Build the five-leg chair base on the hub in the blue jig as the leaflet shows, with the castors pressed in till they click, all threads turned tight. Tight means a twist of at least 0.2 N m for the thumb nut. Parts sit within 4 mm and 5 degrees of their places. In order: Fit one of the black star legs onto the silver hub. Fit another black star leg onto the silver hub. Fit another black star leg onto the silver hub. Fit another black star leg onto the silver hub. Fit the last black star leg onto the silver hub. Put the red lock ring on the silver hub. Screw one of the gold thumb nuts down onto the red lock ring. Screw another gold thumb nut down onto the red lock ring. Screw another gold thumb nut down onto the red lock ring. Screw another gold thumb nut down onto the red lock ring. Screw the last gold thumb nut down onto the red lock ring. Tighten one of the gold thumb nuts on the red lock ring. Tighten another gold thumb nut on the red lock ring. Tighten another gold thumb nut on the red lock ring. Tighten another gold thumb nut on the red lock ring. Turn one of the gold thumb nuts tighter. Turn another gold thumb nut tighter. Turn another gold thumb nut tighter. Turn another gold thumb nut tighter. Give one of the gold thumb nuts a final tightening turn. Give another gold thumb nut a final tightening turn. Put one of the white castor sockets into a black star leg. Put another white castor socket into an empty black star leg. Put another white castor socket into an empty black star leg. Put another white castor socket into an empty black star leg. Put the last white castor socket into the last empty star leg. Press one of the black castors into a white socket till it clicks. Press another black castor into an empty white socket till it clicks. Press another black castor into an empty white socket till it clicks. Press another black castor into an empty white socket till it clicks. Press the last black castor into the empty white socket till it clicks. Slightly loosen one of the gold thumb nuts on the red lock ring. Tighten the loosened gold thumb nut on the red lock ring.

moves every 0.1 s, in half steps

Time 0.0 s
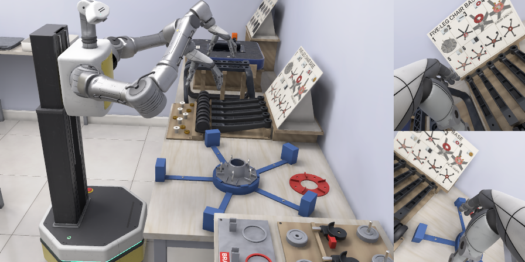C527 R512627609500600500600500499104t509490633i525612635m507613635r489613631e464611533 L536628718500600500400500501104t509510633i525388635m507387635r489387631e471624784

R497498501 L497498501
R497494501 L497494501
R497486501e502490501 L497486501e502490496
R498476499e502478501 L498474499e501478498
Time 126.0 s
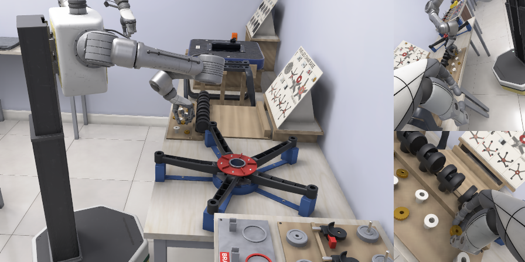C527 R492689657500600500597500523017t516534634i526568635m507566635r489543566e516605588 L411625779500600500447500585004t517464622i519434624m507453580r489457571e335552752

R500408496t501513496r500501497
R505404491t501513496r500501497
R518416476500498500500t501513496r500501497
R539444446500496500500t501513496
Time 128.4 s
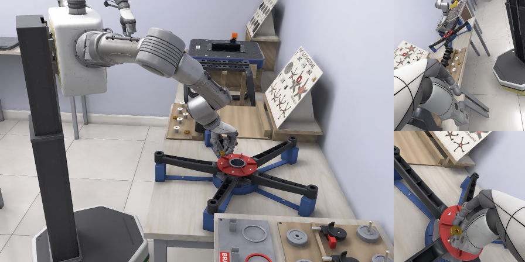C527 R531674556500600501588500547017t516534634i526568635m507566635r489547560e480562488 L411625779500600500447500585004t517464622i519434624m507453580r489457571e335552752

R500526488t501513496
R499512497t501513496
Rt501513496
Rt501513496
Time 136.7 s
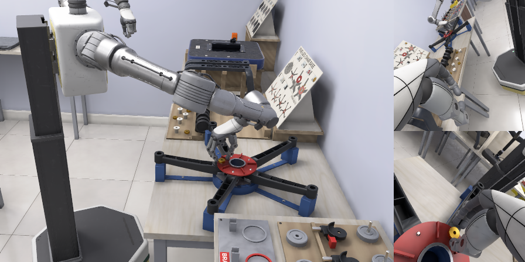C527 R531677555500600501402500482027t515529634i526572635m507572635r489543571e502595508 L411625779500600500447500585004t517464622i519434624m507453580r489457571e335552752

R497498501498390499500
R497498501498382499500
R498498499498382499500
R496498498497382501500
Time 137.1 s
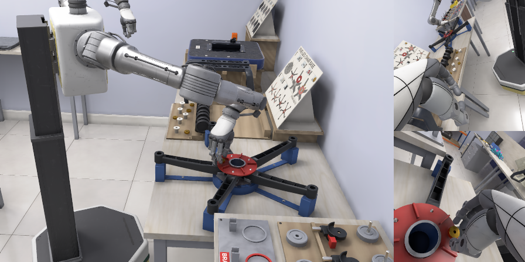C527 R530677556500600501448501415027t515529634i526572635m507572635r489543571e506591512 L411625779500600500447500585004t517464622i519434624m507453580r489457571e335552752

R496498498497382501500e503462499
R498498499498382499500
R496498498500382500500
R496498498500382500500
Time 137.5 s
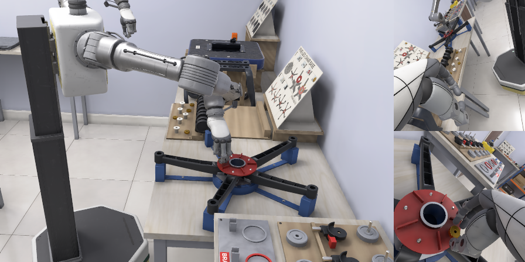C527 R530677556499600500532500405027t515529634i526572635m507572635r489543571e504583509 L411625779500600500447500585004t517464622i519434624m507453580r489457571e335553752

R497498496501380498500
R497498496501382498500
R495498497501386498500
R496500498503404499500
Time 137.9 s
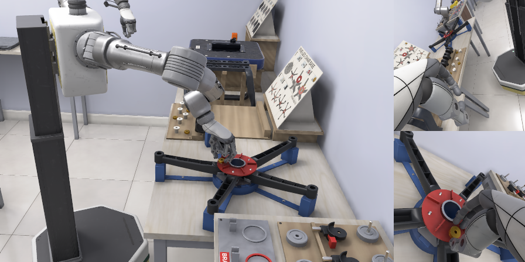C527 R530677555500600499593500464027t515529634i526572635m507572635r489543571e493574497 L411625779500600500447500585004t517464622i519434624m507453580r489457571e335553752

R496504498503426499500e458468465
R497510496503458499500
R499512497
R499510497
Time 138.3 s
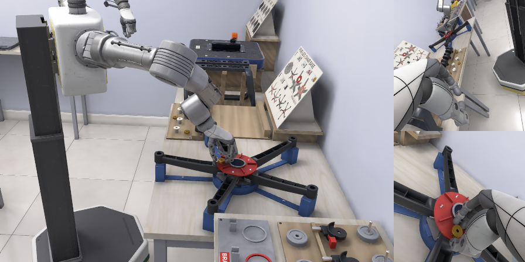C527 R530679555500600499600500498027t515529634i526572635m507572635r489543571e488571492 L411625779500600500447500585004t517464622i519434624m507453580r489457571e335552752

R498502499
hold
hold
R500500496500502500500i500499500m500499500
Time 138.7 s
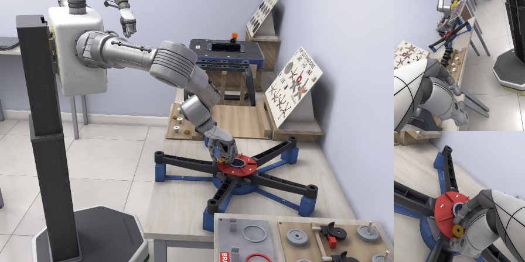C527 R530679555500600500600500498027t515529634i526572635m507572635r489543571e488571492 L411625779500600500447500585004t517464622i519434624m507453580r489457571e335552752

R503500495500504500500t501503500i500496500m500495500
R502498496500506500500
R498498499500510500500i500496500m500495500
R498498499500514500500t500503500i500496500m500495500
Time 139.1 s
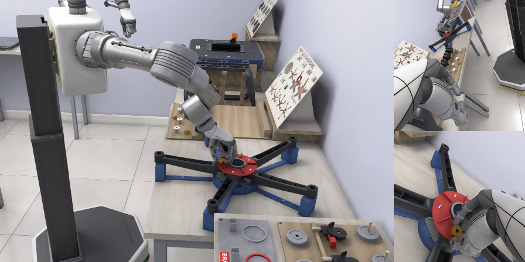C527 R530679555500600500600500493021t515531634i526569635m507568635r489543571e488571493 L411625779500600500447500585004t517464622i519434624m507453580r489457571e335552752

R498500499500518500500t500498500i500498500m500498500
R498500499500534500500t500503499i499499499m500498499r500500499
R498500499500552500500t501510498i499497499m500496498r500500497
R498500499500580500500t501514496i499495498m499494497
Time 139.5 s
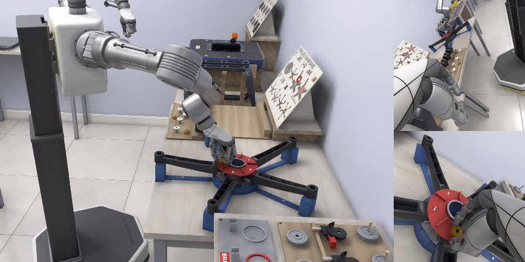C527 R530680555500600500595500468020t515531634i526568635m507567635r489543570e492575496 L411625779500600500447500585004t517464622i519434624m507453580r489457571e335552752

R500500500500604500500t501513496r500500497
R500500500497616501500t501513496i499494498m499493497r500500497e559548567
R500500500497616501500t501513497r500500497
R500498500497616501500t501513497r500500497
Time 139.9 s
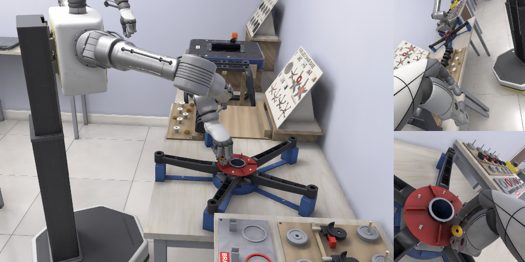C527 R530680555500600501543501409018t516532633i526567635m506566635r489543566e503584507 L411625779500600500447500585004t517464622i519434624m507453580r489457571e335552752

R501498498500618500500t501514497i499495499r500501497
R501500498500618500500t501513496r500501497e517534528
R502500496499618502500t501513496r500501497
R504500497499616502500t501514496
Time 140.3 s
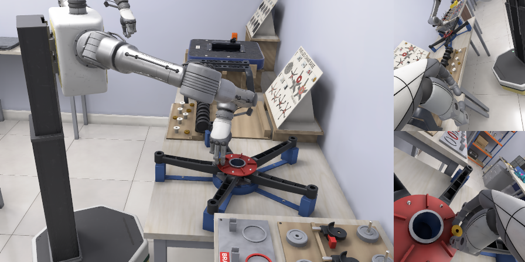C527 R530680555500600500458500409018t516532634i526567635m506566635r489544562e506592513 L411625779500600500447500585004t517464622i519434624m507453580r489457571e335552752

R502500496500616500500t500513497r500501498
R500500496501618498500t500513497
R501500494501618498500t500513496i499494498r500502499
R501500494503618499500t500513496
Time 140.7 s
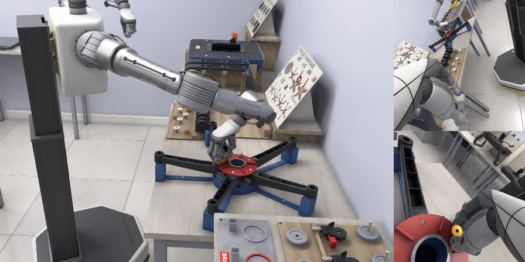C527 R531680555500600499404500474018t516533634i526567635m506566635r489546560e503597509 L411625779500600500447500585004t517464622i519434624m507453580r489457571e335552752

R499500493503616499500t500513496
R499500493503618499500t500513497
R499500493503618499500t500513497e443486434
R498500495503618499500t500513496
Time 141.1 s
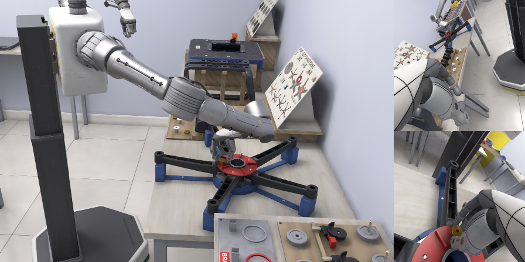C527 R531680555500600499417500556018t516533634i526567635m506566635r489547560e493597497 L411625779500600500447500585004t517464622i519434624m507453580r489457571e335552752

R498500495501618498500t500513496
R497500494501618498500t500513496
R497500494503618499500t499513497
R496500495503618499500t499513497
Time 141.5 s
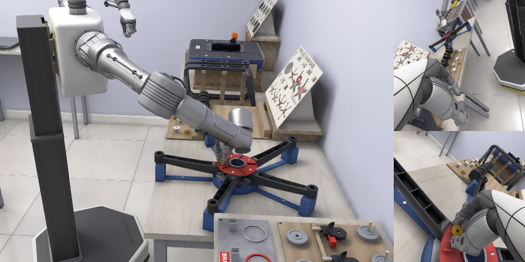C527 R531680555499600499490501599018t516533634i526567635m506566635r489547560e479588484 L411625779500600500447500585004t517464622i519434624m507453580r489457571e335552752

R496500495502612496500t499513497
R496500495502588496500t499513496
R496500498501560498500t499512496
R496500498501532498500t499511496
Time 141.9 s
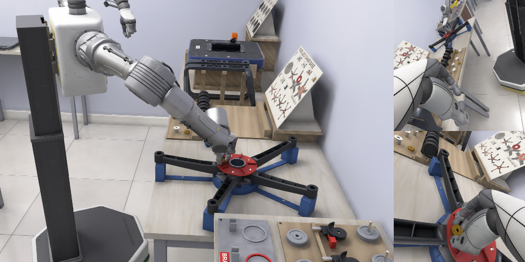C527 R531680555500600499553501585018t516533634i526568635m506567635r489547560e474578482 L411625779500600500447500585004t517464622i519434624m507453580r489457571e335552752

Rt499512496
Rt499512496
Rt498512497
Rt499509498i499495499m500495498
R496498498t500503499i500498499m500498499
R496496498t500499500i500501500m500501500
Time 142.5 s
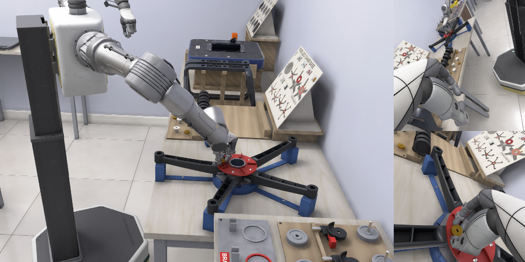C527 R531680555500600500557500582018t516533634i526568635m506567635r489547560e474577482 L411625779500600500447500585004t517464622i519434624m507453580r489457571e335552752

R496494498
R498492499500496500500t500499500i500501500
R498488499500472500500t500499500m500500499
R499486497500444500500t500498500i500501500m500501500
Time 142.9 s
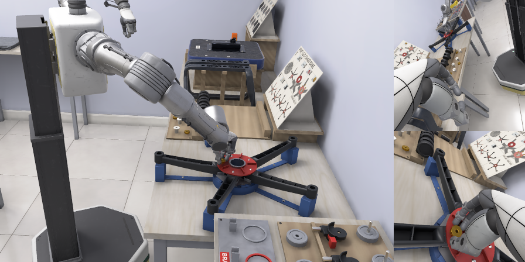C527 R530678555500600499549501587021t515532634i526570635m506569635r489547560e473577481 L411625779500600500447500585004t517464622i519434624m507453580r489457571e335552752

R499490497500416500500t500499500m500501500
R501496498500394500500m500502500r500499501
R502500501502384501500t500499500i500501500m500502500r500498505
R503500499500384500500r500499506e571554553
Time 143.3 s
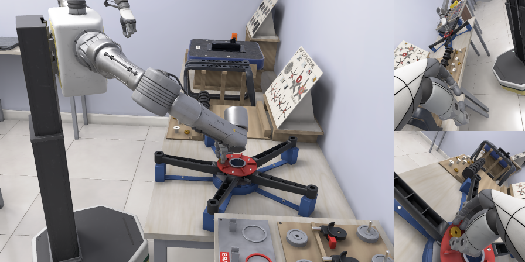C527 R530677555501600501479500598024t515531634i526571635m506571635r489546562e479589485 L411625779500600500447500585004t517464622i519434624m507453580r489457571e335552752

R502498501497384501500i500501500r500499506
R500496500497382501500m501501500r500499506
R500498500497382501500
R502498501496382500500r500499503
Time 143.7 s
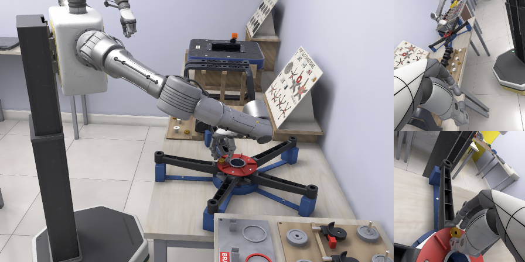C527 R531677555501600503412500547026t515530634i526572635m507572635r489544570e493596497 L411625779500600500447500585004t517464622i519434624m507453580r489457571e335552752

R500500500496382500500
R500498500496384500500
R500496500494384499500
R500498500495382497500
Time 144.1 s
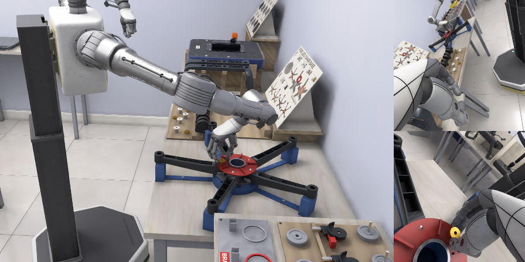C527 R531677555500600502407501463026t515530634i526572635m507572635r489543571e503596509 L411625779500600500447500585004t517464622i519434624m507453580r489457571e335552752

R500498500496382498500
R500498500496382498500
R501498498496382498500e510464508
R501498498496384498500
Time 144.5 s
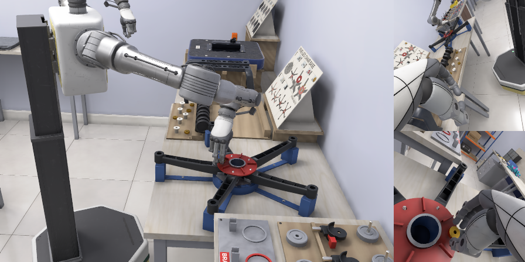C527 R530678555499600501469501405026t515530634i526572635m507572635r489543571e505590512 L411625779500600500447500585004t517464622i519434624m507453580r489457571e335552752

R501496498499384497500
R498496499501384498500
R499498497499382497500
R499498497501382498500
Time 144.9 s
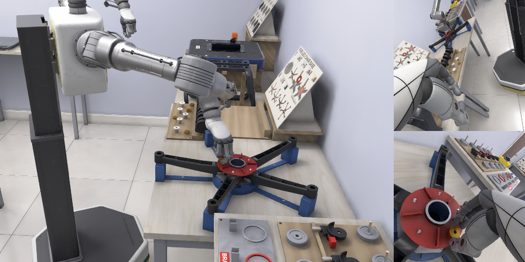C527 R530677555499600500543501410026t515530634i526572635m507572635r489543571e501582505 L411625779500600500447500585004t517464622i519434624m507453580r489457571e335552752

R498498499501384498500
R498498499501386498500
R499500497504402497500
R497504496504426497500
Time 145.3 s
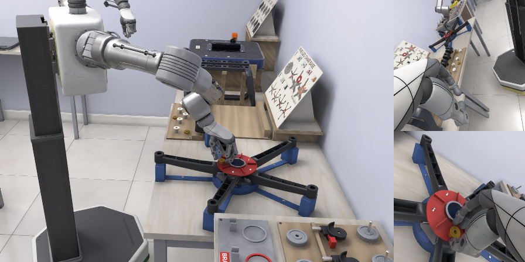C527 R530678555499600498598501479026t515530634i526572635m507572635r489543571e490574494 L411625779500600500447500585004t517464622i519434624m507453580r489457571e335552752

R497508496503458499500
R500510500503486499500
R500508500e506498506
Re504498505
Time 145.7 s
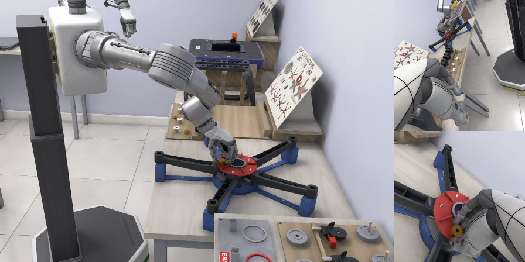C527 R530680555500600499600500498026t515530634i526572635m507572635r489543571e487572492 L411625779500600500447500585004t517464622i519434624m507453580r489457571e335552752

hold
hold
R498498499500502500500i500499500m500499500
R498500499500504500500t500503500i500496500m500495500
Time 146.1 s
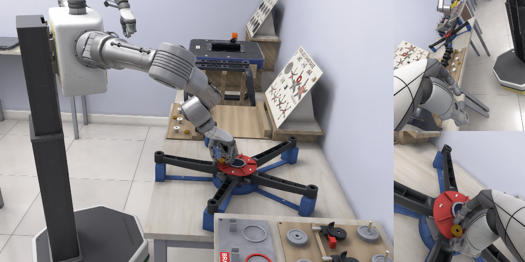C527 R530680555500600499600500497026t515530634i526572635m507572635r489543571e487572492 L411625779500600500447500585004t517464622i519434624m507453580r489457571e335552752

R500500500500506500500
R499500497500510500500i500495500m500495500
R499498497500514500500t500498500i500495500m500501500
R498498499501518498500t500502500i499499500m500499500
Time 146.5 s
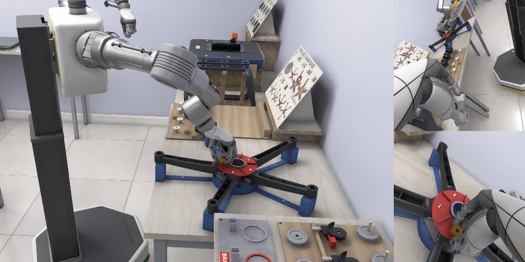C527 R530680555500600499599500490021t515531634i526568636m507568636r489543571e488573493 L411625779500600500447500585004t517464622i519434624m507453580r489457571e335552752

R498500499500532500500t501508498i499497498m499496498r500500498
R498500499500552500500t501508498r500500497
R498500499500580500500t500504499i499497499m500497499r500500497
R500498500500604500500t500505499i499496499r500500497e560546561
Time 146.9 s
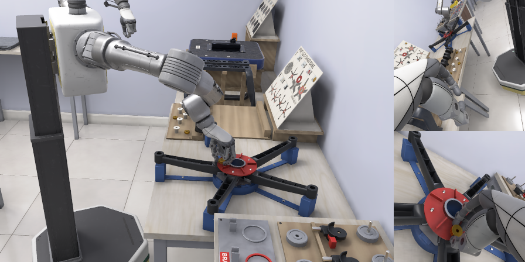C527 R530680555500600501588500453018t516533634i526568635m506567635r489544568e494578498 L411625779500600500447500585004t517464622i519434624m507453580r489457571e335552752

R501498498499614502500t500507498r500500497
R500500500497616501500t500509498i499495499m500497499r500500497
R500500500497618501500t500511497m500496498r500500497
R501500498499616502500t500512497i499495499r500501497e527542542
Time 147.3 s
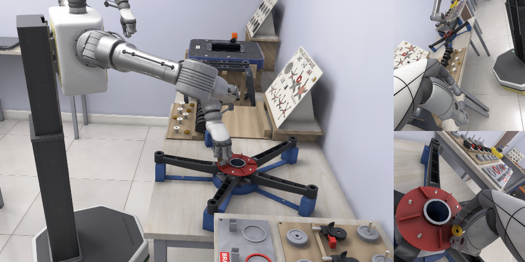C527 R530680555500600500522500402018t516533634i526567635m507566635r489544565e504588509 L411625779500600500447500585004t517464622i519434624m507453580r489457571e335552752

R501500498500616500500t500512497i499494498r500501497
R502500496500616500500t500513497i499493498m499495499
R502500496500618500500t500513496r500501498
R502500496500618500500t500513496m500495498
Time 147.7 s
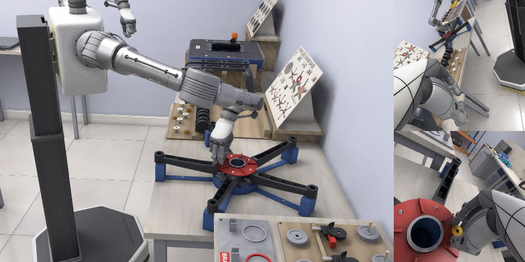C527 R531680555500600500439500421017t516533634i526567635m506566635r489545561e505595513 L411625779500600500447500585004t517464622i519434624m507453580r489457571e335552752

R502500496502616501500t500513496r499502499
R501500494503616499500t500513497m500495498
R501500494501618498500t500512497e471508461
R501500494501618498500t500513496
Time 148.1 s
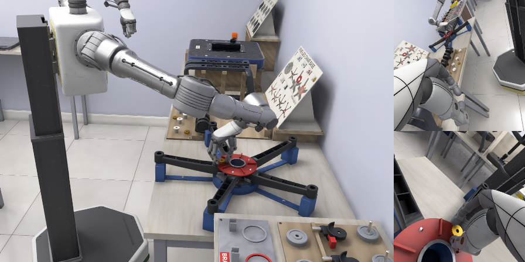C527 R531680555500600499400500495017t516533634i526567635m506566635r489547560e501599507 L411625779500600500447500585004t517464622i519434624m507453580r489457571e335552752

R501500494501618498500t500513496
R499500493503618499500t500513496
R498500495504618497500t500512496
R498500495502618496500t500513496
